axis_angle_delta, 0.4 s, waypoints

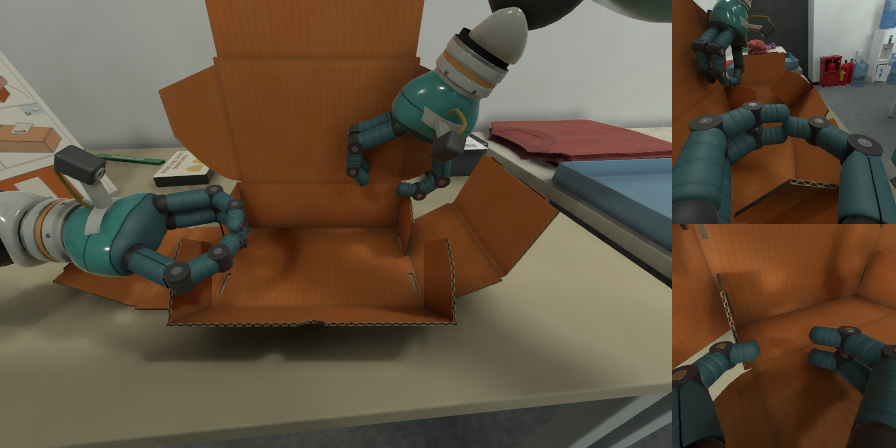R 524 -60 92, 25 40 -88, -3 91 41, 43, tips 0 -30 129, 12 30 131, -12 29 131. L 402 88 100, 2 -100 -6, -99 -1 -15, 0, tips 0 7 128, 12 -4 130, -12 -4 130. Base. Head 0 35. Camera 194 0 259, 82 0 -57, 0 -100 0

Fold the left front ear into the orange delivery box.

right position: -0.2 0.0 -1.5; rotation: 0.81 0.58 -0.04 1.6; gripper: 5.0; thumb: 0.0 -0.8 0.4; index: 0.0 0.0 0.0; middle: 0.0 0.0 0.0
left position: 3.0 -0.3 -0.1; rotation: 0.13 0.23 -0.96 0.3; thumb: 0.0 -1.1 -0.8; index: 0.0 1.1 -0.6; middle: 0.0 1.1 -0.6
base: 0.0 0.0 0.0
